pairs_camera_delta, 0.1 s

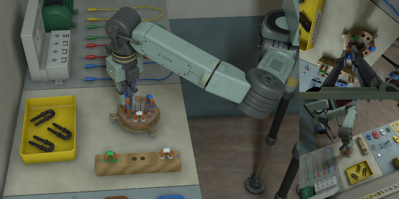R -66 -6 1201, -1 70 71, 83 -39 40, 11. Base. Camera 977, 1 -70 -71

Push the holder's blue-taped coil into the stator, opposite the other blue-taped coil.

position x=+0 y=+8 z=+8 grip=-10 | base forward=+0 left=+0 turn_left=+0.0
